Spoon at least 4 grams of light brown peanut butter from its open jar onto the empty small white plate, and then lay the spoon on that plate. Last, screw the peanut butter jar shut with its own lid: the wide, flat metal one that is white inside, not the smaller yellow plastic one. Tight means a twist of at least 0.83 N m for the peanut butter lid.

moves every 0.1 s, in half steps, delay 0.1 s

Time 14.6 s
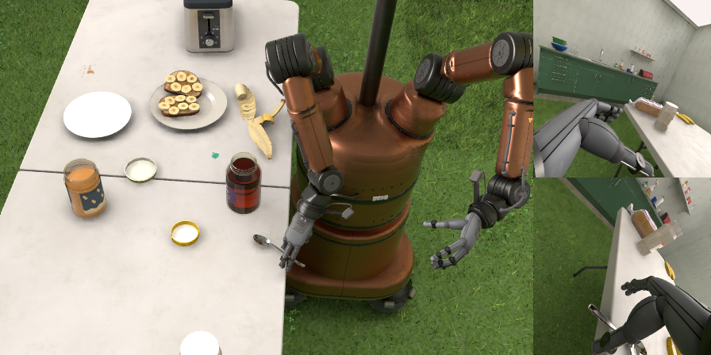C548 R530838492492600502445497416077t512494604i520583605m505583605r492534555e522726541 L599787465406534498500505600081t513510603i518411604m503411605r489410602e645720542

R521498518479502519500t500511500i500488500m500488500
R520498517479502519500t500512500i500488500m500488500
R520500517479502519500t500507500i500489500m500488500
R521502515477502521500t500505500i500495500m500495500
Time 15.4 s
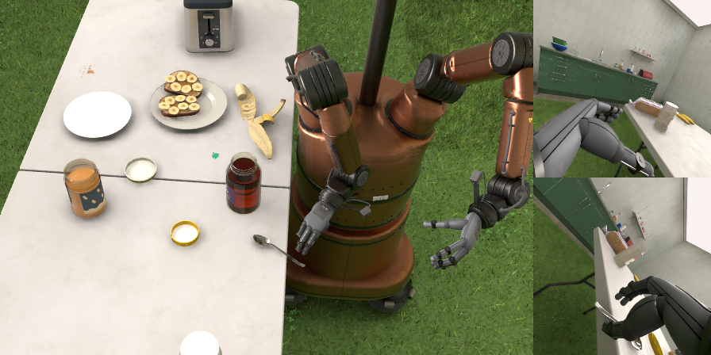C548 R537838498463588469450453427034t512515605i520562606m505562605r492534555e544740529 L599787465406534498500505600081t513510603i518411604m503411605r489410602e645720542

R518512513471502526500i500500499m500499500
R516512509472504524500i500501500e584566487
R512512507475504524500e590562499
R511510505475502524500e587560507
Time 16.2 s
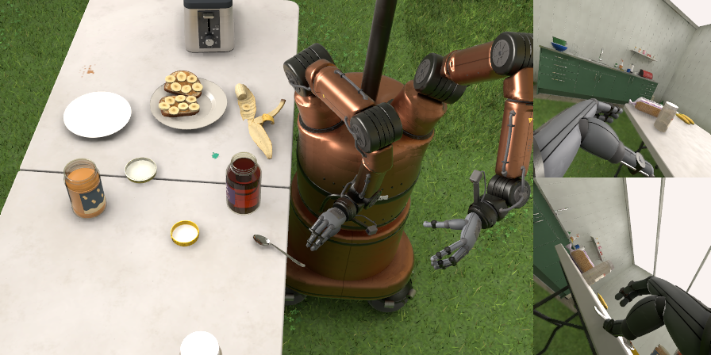C548 R541843499435550443472414457032t512517605i520562605m505561605r492534555e576768528 L599787465406534498500505600081t513510603i518411604m503411605r489410602e645720542

R493512492477504521500e549566521
R488514489483502517500e539558521 Le498500499
R482512484488500509500e528540516
R480510483495500504500e517524510
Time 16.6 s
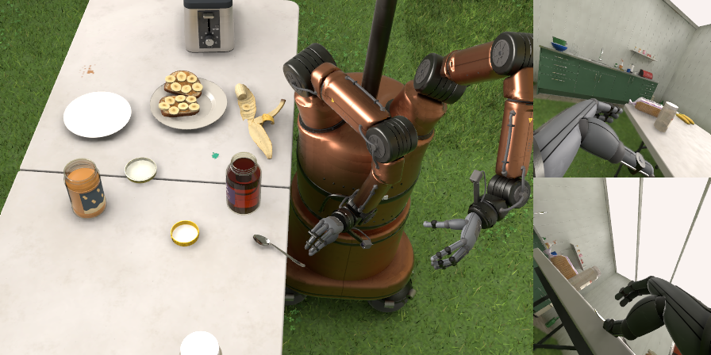C548 R538845497429533438482406470032t512517605i520562605m505561605r492534555e585780533 L599787465406534498500505600081t513510603i518411604m503411605r489410602e645720542

R488506489e511508508
Re503502502
hold
hold
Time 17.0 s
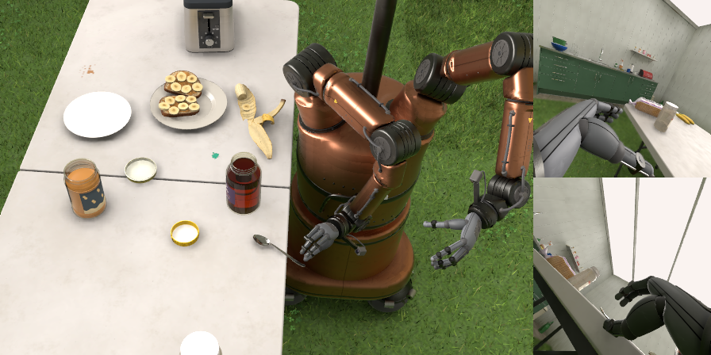C548 R537846495429533438483406470032t512517605i520562605m505561605r492534555e586781533 L599787465406534498500505600081t513510603i518411604m503411605r489410602e645720542

R491506498498498499500t500502500i500499500m500499500e502508501
R482512497498496499500t500506499i500497500m500497499e506516505
R480512493500496497500t500503500m500498500e506516505
R483508490t500505499m500497499e505514504 Le503500500
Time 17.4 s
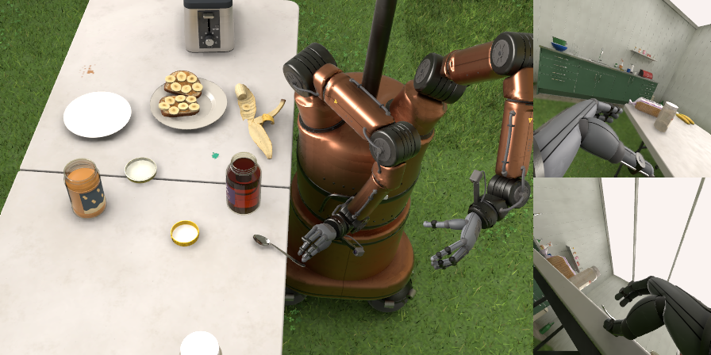C548 R534848495430533436482406470026t513521604i520560605m505559605r492534555e587784534 L599788465406534498500505600081t513510603i518411604m503411605r489410602e645721543

R484506488t500499500m501500500e499514502
R487504488
R492506494500500500500m500501501
hold
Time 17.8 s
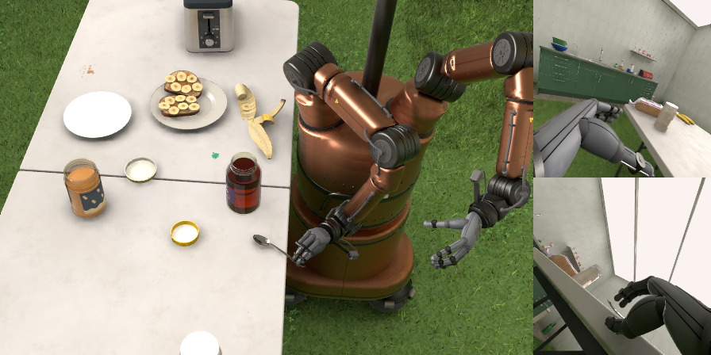C548 R531849492431533436482406470026t512520604i520559605m506559605r492534555e586786534 L599788465406534498500505600081t513510603i518411604m503411605r489410602e645720542

R500498500
hold
hold
hold
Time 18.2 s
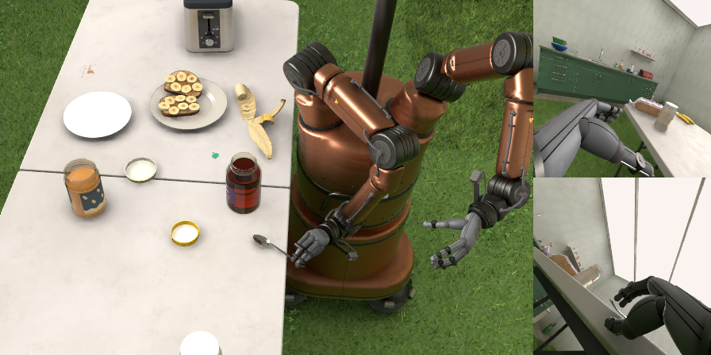C548 R531849492431533436482406471027t512520604i520559605m505559606r492534555e586786534 L599788465406534498500505600081t513510603i518411604m503411605r489410602e645720542

Rt500504500i500495500m500494499
hold
Rt500504500i500495500
Rt500504500i500495500m500495500
Ri500495500
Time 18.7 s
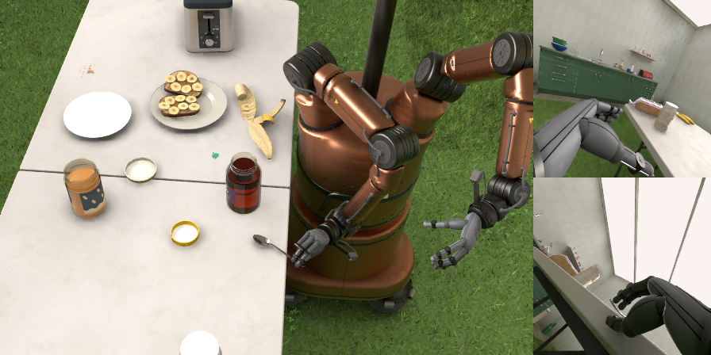C548 R531849492431533436482406471017t513524604i520553605m505553605r492534555e586786534 L599787465406534498500505600081t513510603i518411604m503411605r489410602e645720542

Rt500503500i500495500m500496500
Rt500504500i500494500m500495500
Rt500504500i500494500
Rt500504500i500494500m501500500
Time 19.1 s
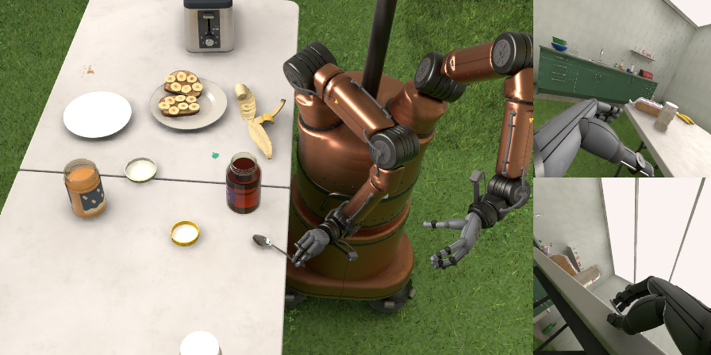C548 R531849492431533436482406471007t513528604i520547606m505548605r492534555e586786534 L599787465406534498500505600081t513510603i518411604m503411605r489410602e645720542

Rt500504500i500495500m500502500
Rt500504500m500502500
Rt500504500
Rt500504500
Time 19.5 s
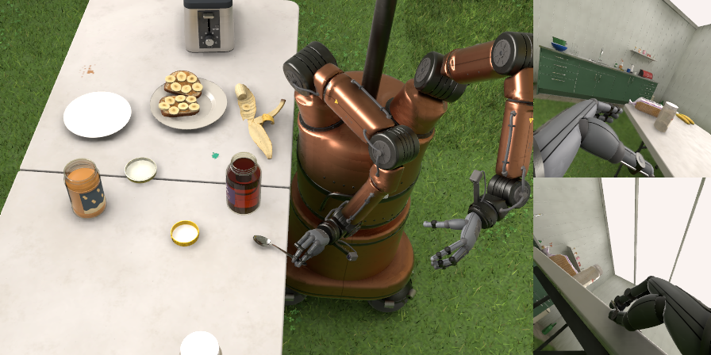C548 R531849492431533436482406471001t513533604i520542606m505550605r492534555e586786534 L599787465406534498500505600081t513510603i518411604m503411605r489410602e645720542

Rt500504500
Rt501508497i498494497m500496498
Rt503523488i495486493m499488494r500500498
Rt506534477i493480489m499482490
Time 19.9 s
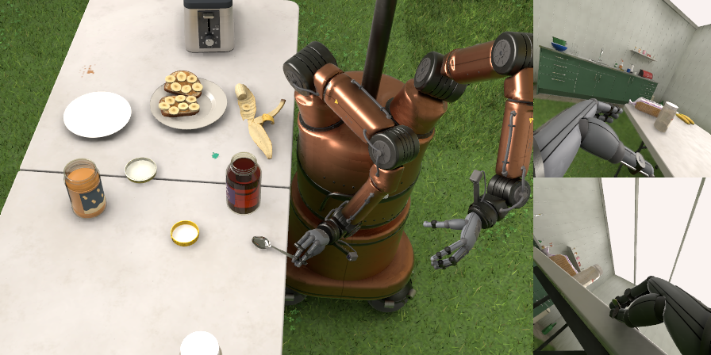C548 R531849492431533436482406471000t512538603i520540605m505546603r492534555e586786534 L599787465406534498500505600081t513510603i518411604m503411605r489410602e645720542

Rt507534475i493481489m499483490r500500497
Rt506529478i494485491
Rt505522484i496489493m500489493
Rt502503498i499500499m500503501r500500501
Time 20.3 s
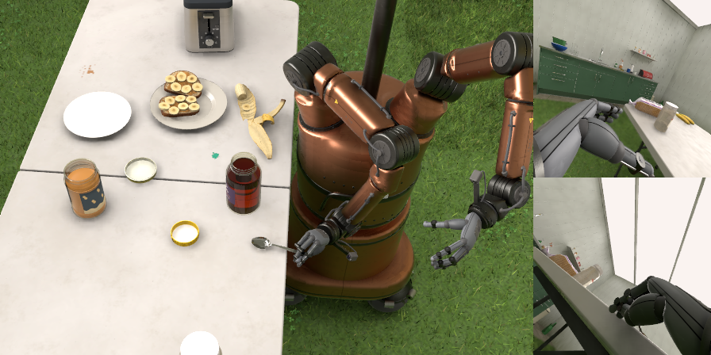C548 R531849492431533436482406471000t512549598i519536603m504536598r492534552e586786534 L599787465406534498500505600081t513510603i518411604m503411605r489410602e645720542

Rt501480505i502514502m501518506r500500503
Rt500472506i502517502m501521507
Rt500473506i502517502
Ri502517503m501520508r500500501
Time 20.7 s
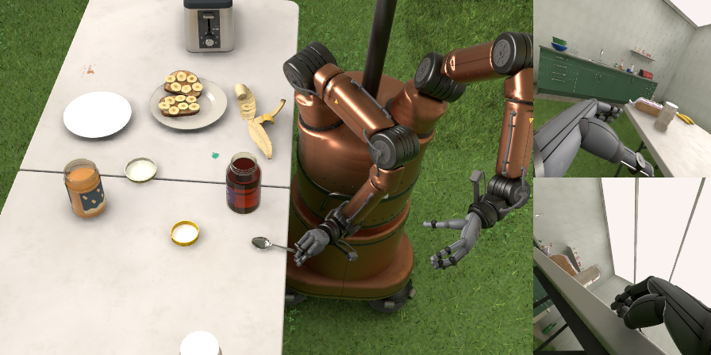C548 R531849492431533436482406471000t513546597i519542602m504539596r492534555e586786534 L599787465406534498500505600081t513510603i518411604m503411605r489410602e645720542

Rt499475508m501519509
Ri499507501
hold
hold
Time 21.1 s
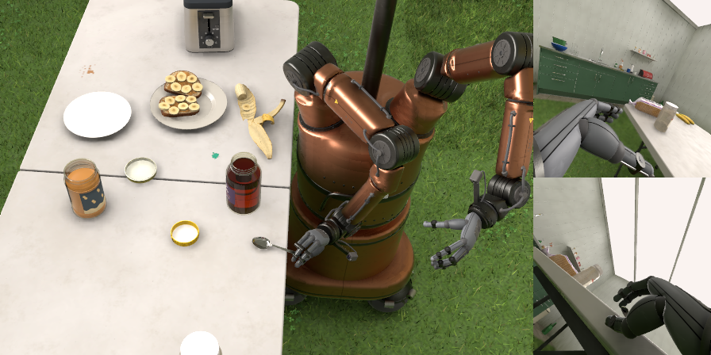C548 R531849492431533436482406471024t512521605i520558605m505557605r492534555e586786534 L599787465406534498500505600081t513510603i518411604m503411605r489410602e645720542

hold
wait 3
R502500507497492500500t501505500i500499500m500499500
R503500512497482500500t501509498i500497499m500497499r500500499
R504500515497478500500t500504500i500499500m500499500r500500501
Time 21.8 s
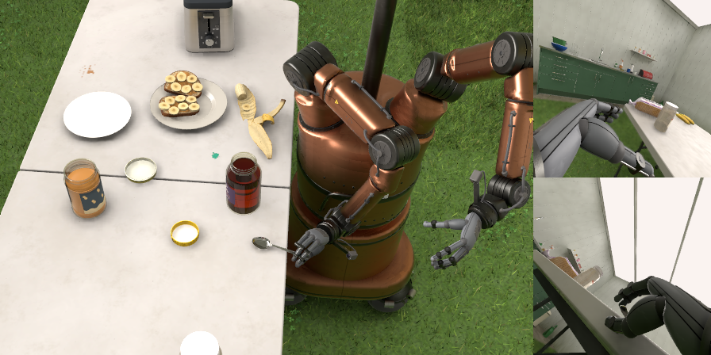C548 R532849493435532432484406471020t513524604i520557605m505557605r492534555e587787535 L599788465406534498500505600081t513510603i518411604m503411605r489410602e645720542

R504500515497478500500t500498500i500499500
R504500515497480500500r500500501
R503500512496480499500
R503500512496480499500t500499500
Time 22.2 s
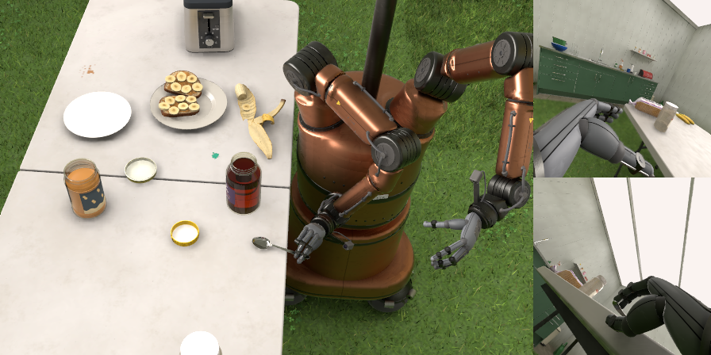C548 R533849496446531422488405471021t513523604i520556605m505556605r492534556e589792537 L599787465406534498500505600081t513510603i518411604m503411605r489410602e645720542

R505500514497478500500
R504500515497478500500
R503500512497480500500
R501498508
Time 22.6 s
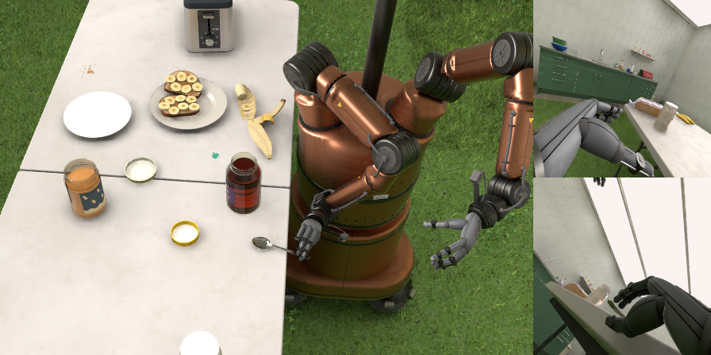C548 R534849499459529413493404471021t513522604i520556605m505556605r492534556e590797539 L599787465406534498500505600081t513510603i518411604m503411605r489410602e645720542

hold
hold
hold
R500500500494498501500
R499502502487496501500
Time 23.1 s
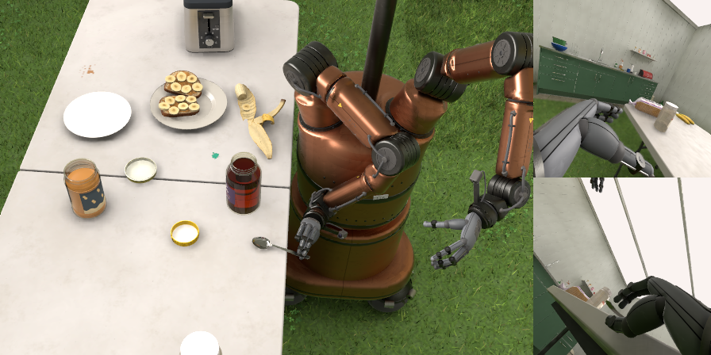C548 R534849499460528413494404472021t513522604i520556605m505556605r492534556e590798540 L599787465406534498500505600081t513510603i518411604m503411605r489410602e645720542

R500502503486496502500
R500500503488498503500
R500500503490500503500
hold
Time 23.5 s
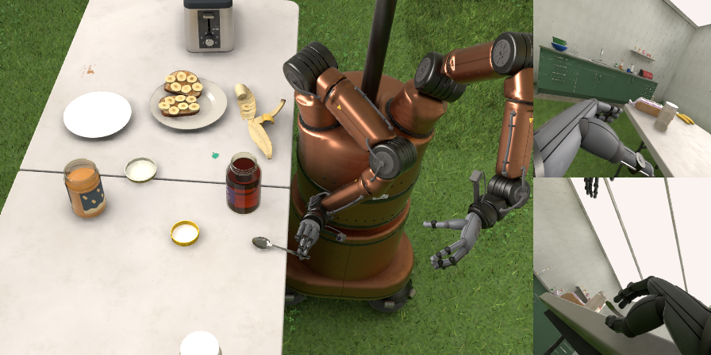C548 R534849499462519410496402481021t513522604i520556605m505556605r492534556e589803540 L599787465406534498500505600081t513510603i518411604m503411605r489410602e645720542

hold
R500498500
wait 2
Rt500505500i500496500m500495500
hold
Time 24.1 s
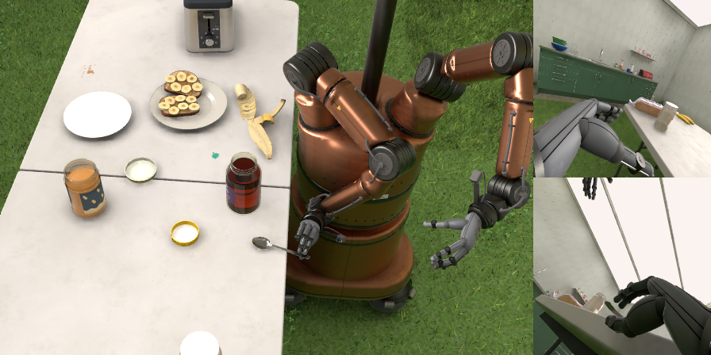C548 R534849499461518410496402482021t513523604i520556605m505556605r492534556e589803540 L599787465406534498500505600081t513510603i518411604m503411605r489410602e645720542

Ri500496500m500495500
Rt500504500i500496500m500495500
Rt500504500i500496500m500495500
Rt500504500i500496500m500495500
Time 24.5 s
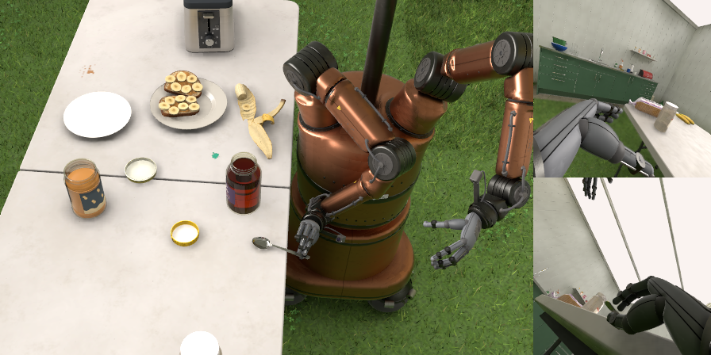C548 R534849499461518410496402482010t513528604i520551605m505550605r492534556e589803540 L599787465406534498500505600081t513510603i518411604m503411605r489410602e645720542

Rt500504500i500495500m500495500
Rt500504500i500495500m500495500
Rt500504500i500495500m500495500
Rt500501499m500499499
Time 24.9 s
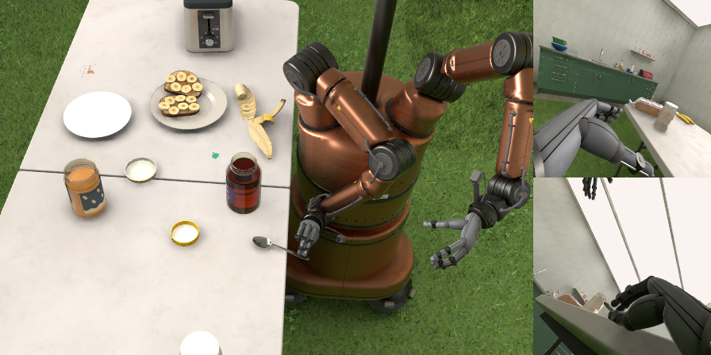C548 R534849499461518410496402482001t513531605i520546605m505545606r492534556e589803540 L599787465406534498500505600081t513510603i518411604m503411605r489410602e645720542

Rt500505498i500499499m500497498r500500499
Rt500509497i499497498m499495497r500500497
Rt500509497i499497498
Rt501507498i499497499
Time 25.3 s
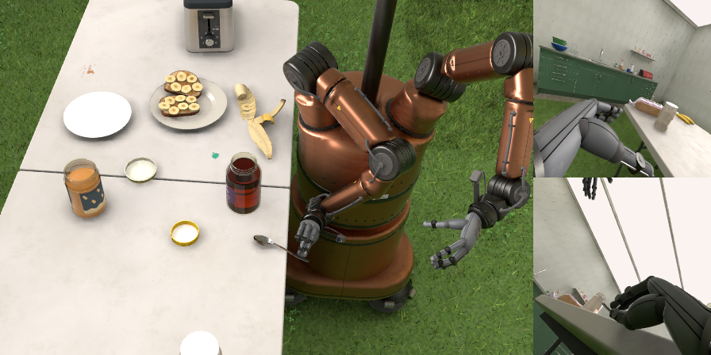C548 R534849499461518410496402482000t513536603i519543604m505542604r492534554e589803540 L599787465406534498500505600081t513510603i518411604m503411605r489410602e645720542

Rm500497499r500500498
Rt501507498m500496499r500500498
Rt501508498i499496499r500500498
Rt500502500i500499500m500499500r500500498
Rm500499499r500501498
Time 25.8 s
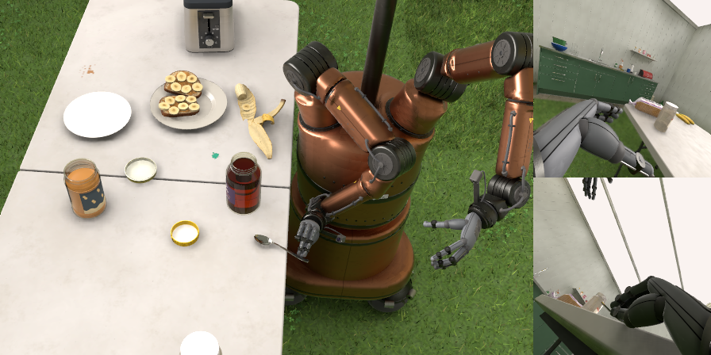C548 R534849499461518410496402482000t513536604i519544605m505542605r492534551e589803540 L599787465406534498500505600081t513510603i518411604m503411605r489410602e645720542

Ri500498499m500498499r500501499
Rt500503499
Rt500502499i500499499m500499499r500500501
Rt500496500i500505501m501506500r500500503
Rt500489500i501510501m500512500r500499505
Rt500487500i501512500m500514500
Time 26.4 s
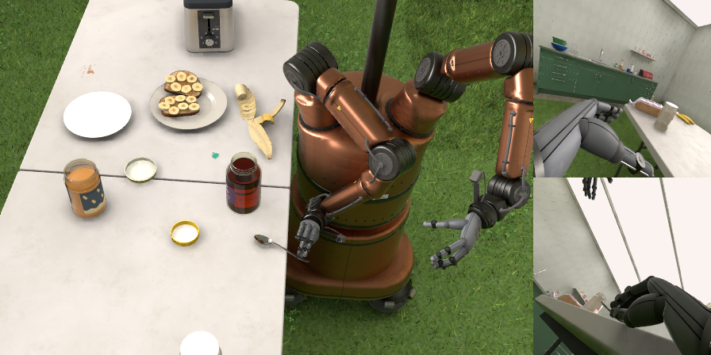C548 R534849499461518410496402482002t513533604i520547605m505546605r492534552e589803540 L599787465406534498500505600081t513510603i518411604m503411605r489410602e645720542

Ri500509500
Rr500500501
hold
hold
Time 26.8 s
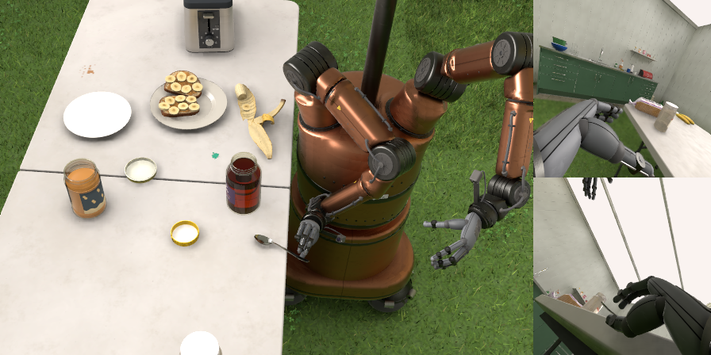C548 R534849499461518410496402482021t513522604i520556605m505557605r492534555e589803540 L599787465406534498500505600081t513510603i518411604m503411605r489410602e645720542

hold
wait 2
R500500497498504503500t500501500i500499500
R499500494492508507500t500506499i500496499m500498499r500500499
R499502492490510510500t500501500i500499500m501500500r500500501
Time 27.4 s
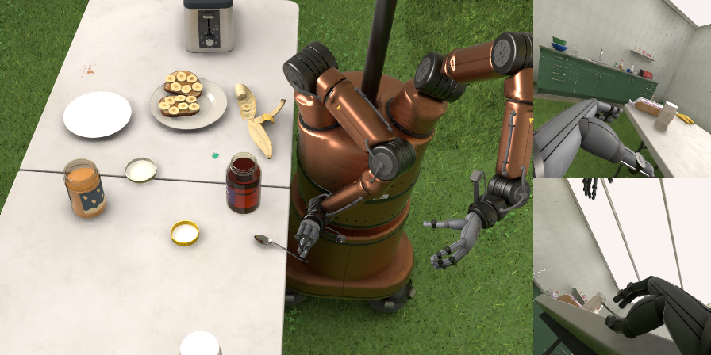C548 R534849499458515410498401484020t513523604i520555605m505556605r492534555e589803540 L599787465406534498500505600081t513510603i518411604m503411605r489410602e645720542

R500502493492510511500t500504499i500497499m500498499r500500499
R499502494493508510500t500500501i500499501m500498501r500500501
R499502494491508508500t500501500i500499500m499500500
R500500493490510510500t500505499i499497500m500498500r500500499
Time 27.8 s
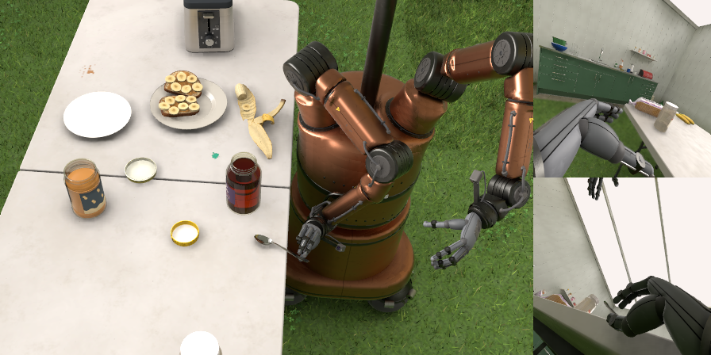C548 R534849497453507412504401490015t513526604i520553605m505555605r492534555e587806540 L599787465406534498500505600081t513510603i518411604m503411605r489410602e645720542

R500500493491510508500t500501500i500499500m500499500r500500501
R498500496495506506500t500504499i500498499m500497499r500500499
Rt500498501i500501500m500501500r500500501
R500500500500500500500t500497501i500502500m500500501
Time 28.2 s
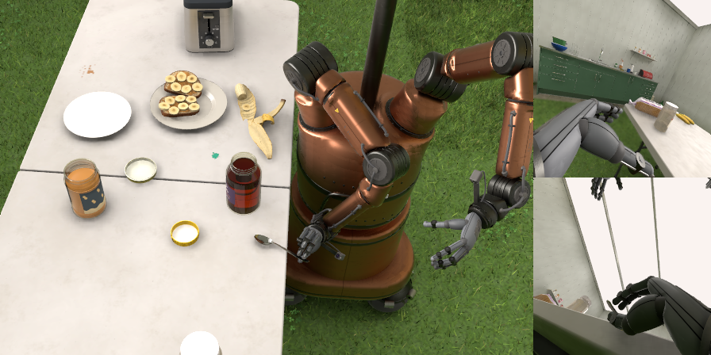C548 R533849496447500415509401494011t513529603i520551605m505553604r492534555e586808540 L599787465406534498500505600081t513510603i518411604m503411605r489410602e645720542

hold
Rt500503501i500496501m500496501
Ri500496500m500495500
Rt500505500i500495500m500494500
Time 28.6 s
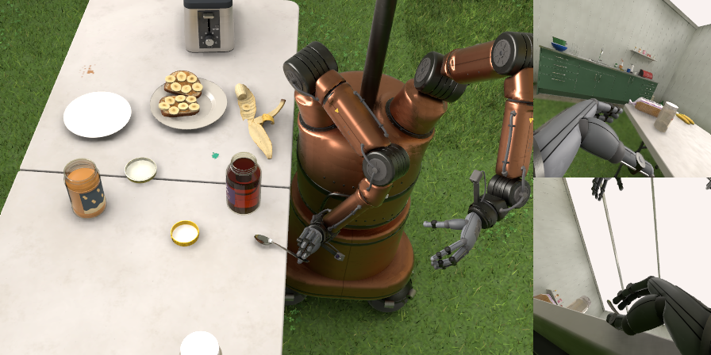C548 R533849496447500415509401494012t513527605i520551606m505552606r492534556e586808540 L599787465406534498500505600081t513510603i518411604m503411605r489410602e645720542

Rt500506500i500493500m500494500
Rt499506500i500495500m500494500
Rt500506500i500494500m500494500
Rt501509496i499495497m500495497r500500499
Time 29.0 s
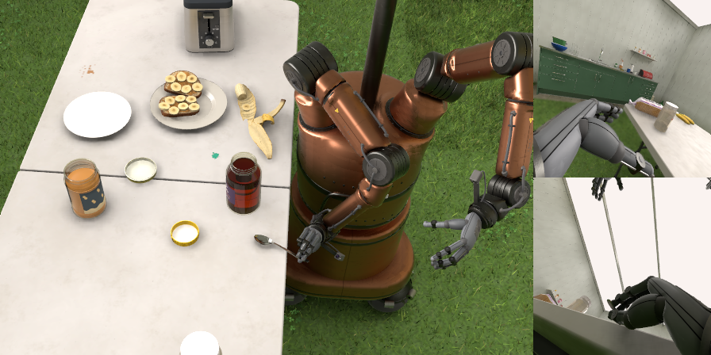C548 R533849496447500415509401494001t513532605i520545606m505546606r492534556e586808540 L599787465406534498500505600081t513510603i518411604m503411605r489410602e645720542

Rt503525487i497488494m499489492r500500498
Rt506537475i495482490m498482487
Rt507539472i495480489m498481486r500500497
Rt507537474m498480487
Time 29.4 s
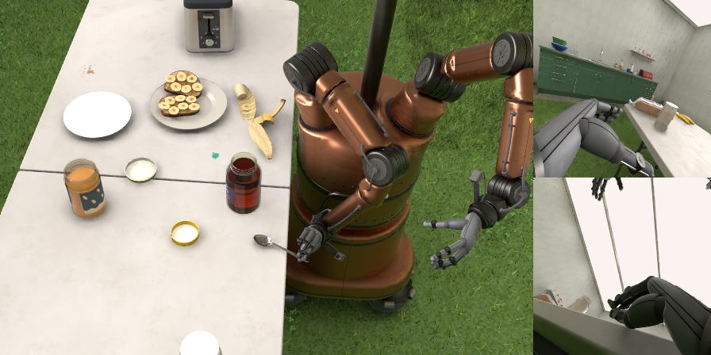C548 R533849496447500415509401494000t513536604i520544605m505545605r492534554e586808540 L599787465406534498500505600081t513510603i518411604m503411605r489410602e645720542

Ri495479489r500500498
Rr500500498
Ri495479488r500500498
hold
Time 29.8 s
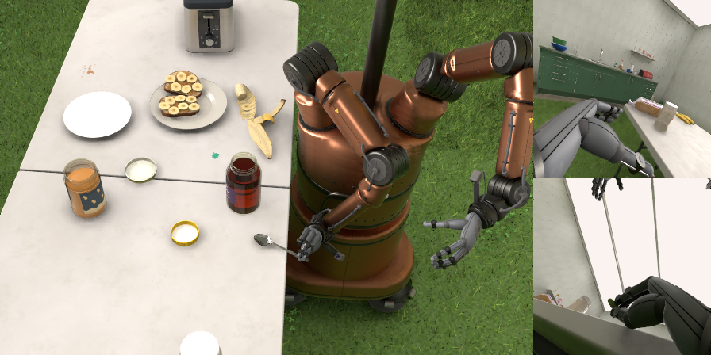C548 R533849496447500415509401494000t513536603i519544606m506545605r492534551e586808540 L599787465406534498500505600081t513510603i518411604m503411605r489410602e645720542

Rm498479486r500500498
hold
R500496500
R500480500504500498500r500501498
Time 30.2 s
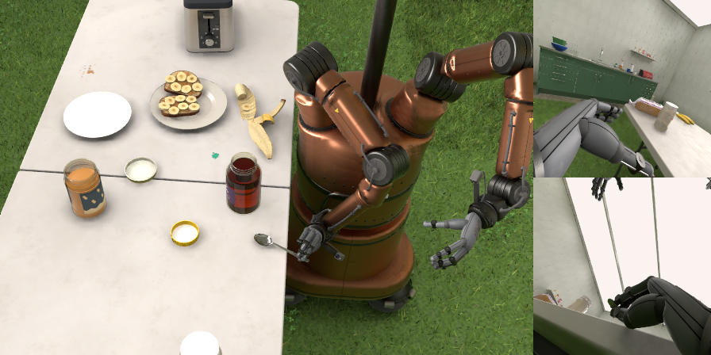C548 R533849496447500415509401494000t513536604i520544605m505545605r492534549e586808540 L599787465406534498500505600081t513510603i518411604m503411605r489410602e645720542

R500462500505500496500
R497450500506500495500e523450499
R492444501505502494500e530448507
R480440500498508493500r500501499e517452500
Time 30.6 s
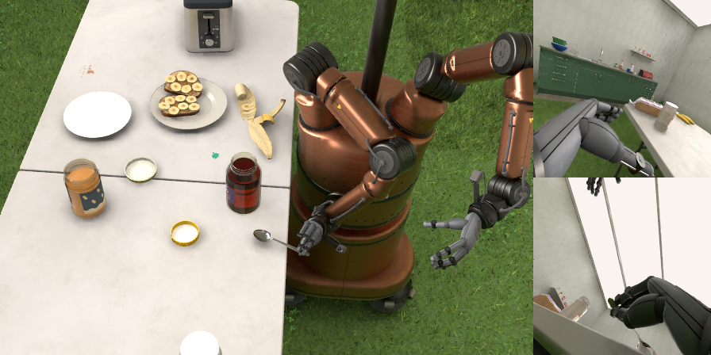C548 R533840496447506415505401490000t513536604i520544605m505545605r492535547e591798540 L599787465406534498500505600081t513510603i518411604m503411605r489410602e645720542

R467440498493514492500
R452436494488520489500
R442428495485524487500
R438424494484524488500e486438482
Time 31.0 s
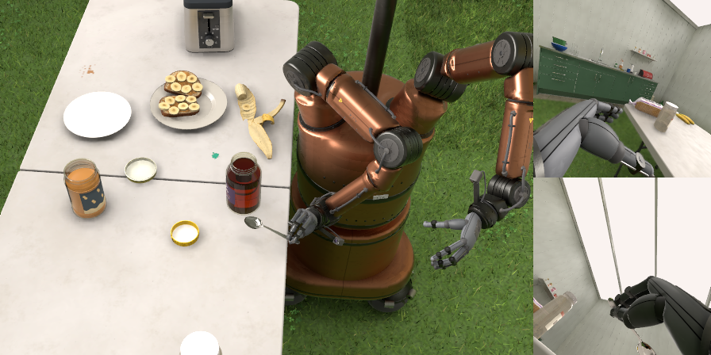C548 R523826495437504423496400498000t513536604i520544605m505545605r492536547e589785536 L599788465406534498500505600081t513510603i518411604m503411605r489410602e645720542

R438424494484524488500e498448493
R438424494482526487500e490440493
R438424494482526487500
R436424495485526487500
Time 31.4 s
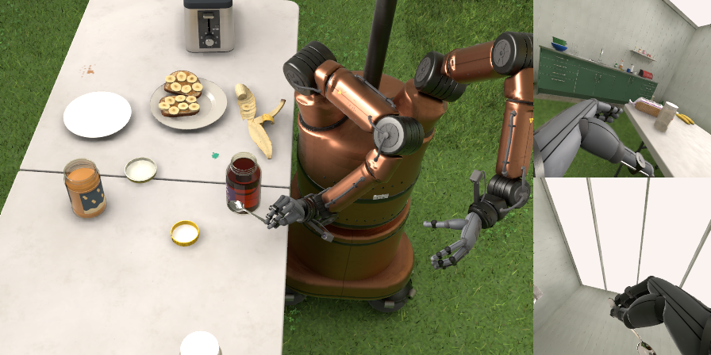C548 R509809494424502435488401512000t513536604i520544605m505545605r492536547e586772533 L599788465406534498500505600081t513510603i518411604m503411605r489410602e645720542

R436424495485524487500
R436426495482524487500
R436428495482524487500
R433432500483520485500
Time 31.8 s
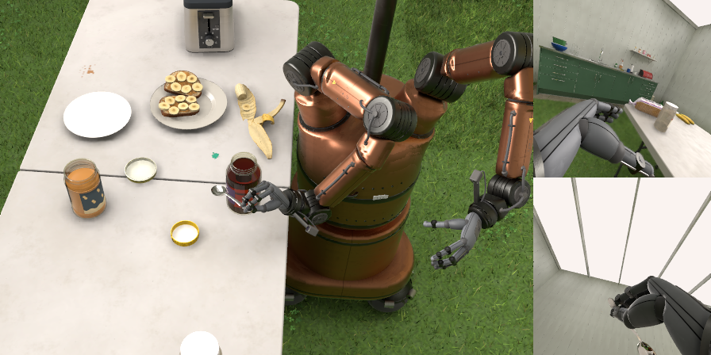C548 R493792494413504451480406528000t513536604i520544605m505545605r492536547e577756531 L599788465406534498500505600081t513510603i518411604m503411605r489410602e645720542

R428438504483516483500e441428499
R424444509481514481500e437430501
R419452515481512481500
R416460520481506479500
